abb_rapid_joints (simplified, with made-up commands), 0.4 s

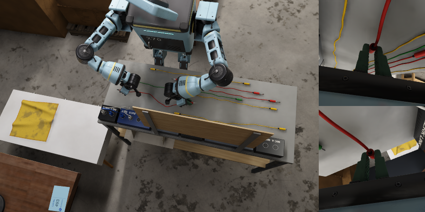R joints 112 26 -119 112 81 -98 9, 397 -221 75, 1 -56 -83, 98 -18 13, 12. L joints 113 26 -123 110 85 -92 12, 389 230 58, -8 54 -84, -95 -30 -10, 12. Torso joints 475. Base. Camera 927 327 1441, -32 -19 -93, -24 96 -11
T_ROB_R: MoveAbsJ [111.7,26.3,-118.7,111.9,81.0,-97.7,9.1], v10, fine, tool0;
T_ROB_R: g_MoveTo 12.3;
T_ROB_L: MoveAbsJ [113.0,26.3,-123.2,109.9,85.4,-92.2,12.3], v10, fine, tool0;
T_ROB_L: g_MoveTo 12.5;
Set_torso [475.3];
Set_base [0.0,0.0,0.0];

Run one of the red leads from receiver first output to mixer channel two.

T_ROB_R: MoveAbsJ [113.2,27.5,-109.0,111.6,83.1,-92.1,17.1], v200, fine, tool0;
T_ROB_R: g_MoveTo 0.0;
T_ROB_L: MoveAbsJ [117.6,37.2,-117.7,116.3,83.4,-85.5,16.8], v150, fine, tool0;
T_ROB_L: g_MoveTo 0.0;
Set_base [0.0,0.1,0.0];
